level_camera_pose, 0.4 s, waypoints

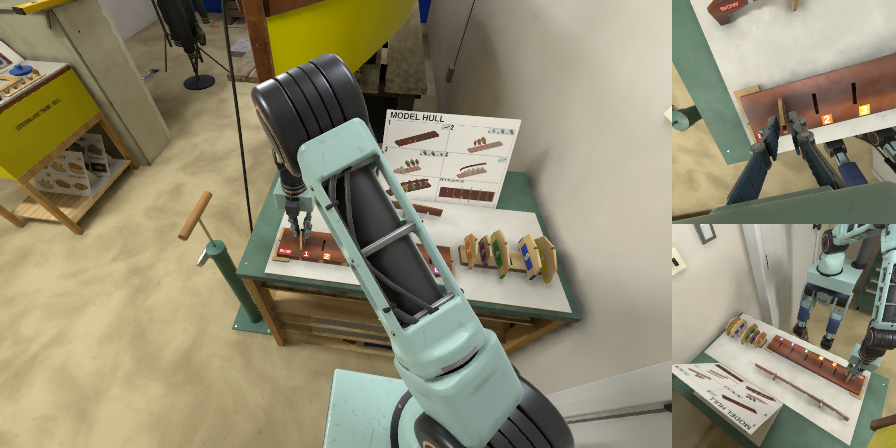R -100 675 510, 0 100 0, 99 0 -15, 18. Base. Head 9 52. Camera 772, 0 78 62, 100 0 0
R475669377500600500599500485018 B500500500 E500500

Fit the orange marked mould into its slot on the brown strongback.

R484658377
